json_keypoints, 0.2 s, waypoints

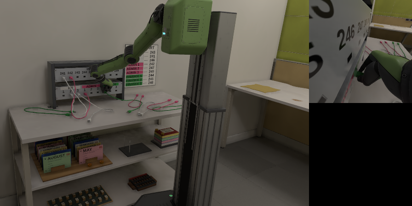R 283 -682 844, 10 -44 -89, -98 -21 -1, 1, tips 11 37 123, 15 61 126, 6 45 63, -10 43 56. Base. Camera 612 1156 1352, -35 -89 -30, -94 34 7
{"arm": {"points": [270.2, -628.5, 951.4, 292.9, -679.3, 844.5, 272.6, -683.7, 844.4], "thumb": [10.8, 37.3, 123.0], "index": [15.3, 61.2, 125.9], "middle": [6.4, 45.0, 62.7], "ring": [-10.0, 42.8, 56.0]}, "base": [0.0, 0.0, 0.000]}

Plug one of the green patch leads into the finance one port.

{"arm": {"points": [269.3, -625.6, 949.6, 290.1, -678.3, 843.4, 270.6, -682.4, 843.5], "thumb": [11.3, 37.7, 122.9], "index": [15.3, 60.5, 126.0], "middle": [6.3, 45.0, 62.6], "ring": [-10.0, 42.9, 55.9]}, "base": [0.0, 0.0, 0.001]}
